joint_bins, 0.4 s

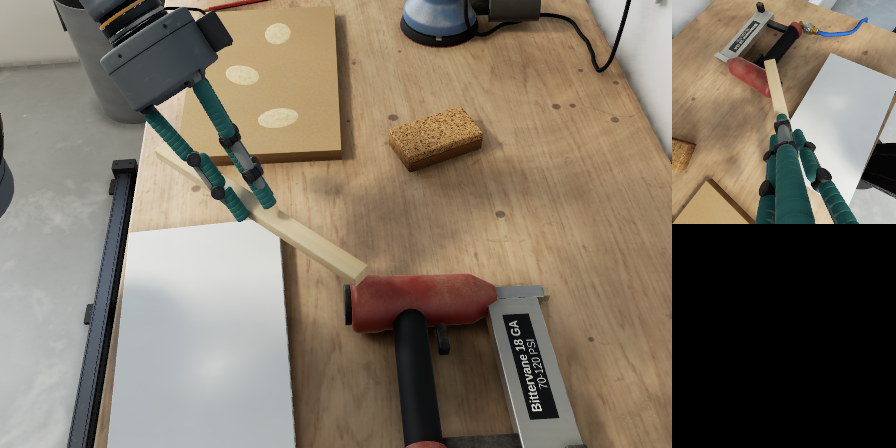R joints -23 -51 34 133 -66 55 119, 420 200 120, 47 -44 -77, -32 -89 32, 26. Torso joints 869. Camera 497 -337 683, 1 66 -75, 100 -6 -4

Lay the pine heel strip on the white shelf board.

131 138 130 127 162 135 137 29 128
